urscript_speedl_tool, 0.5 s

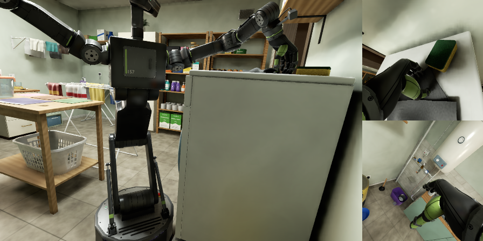R -407 -300 574, 4 97 -24, 9 -24 -97, 96, tips 15 -12 123, 21 106 124, 4 106 125, -13 107 122, -28 104 102. L 410 -53 732, 1 100 -1, -97 1 -25, 41, tips 15 -20 125, 20 -76 125, 4 -76 126, -13 -76 122, -28 -78 109. Camera 1135, 1 24 97, 100 -6 0

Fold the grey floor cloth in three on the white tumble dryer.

speedl(in_tool([-0.001, 0.000, 0.000, 0.00, 0.00, 0.00]), a=5) # right
rq_move(0) # right
set_thumb([0.000, 0.000, 0.000]) # right
set_index([0.000, 0.000, 0.000]) # right
set_middle([0.000, 0.000, 0.000]) # right
set_ring([0.000, 0.000, 0.000]) # right
set_little([0.000, 0.000, 0.000]) # right
speedl(in_tool([0.000, 0.070, -0.001, 0.01, 0.00, 0.50]), a=5) # left
rq_move(140) # left
set_thumb([0.001, 0.002, -0.001]) # left
set_index([0.002, 0.002, 0.000]) # left
set_middle([0.002, 0.002, 0.000]) # left
set_ring([0.000, 0.000, 0.000]) # left
set_little([0.000, 0.000, 0.000]) # left
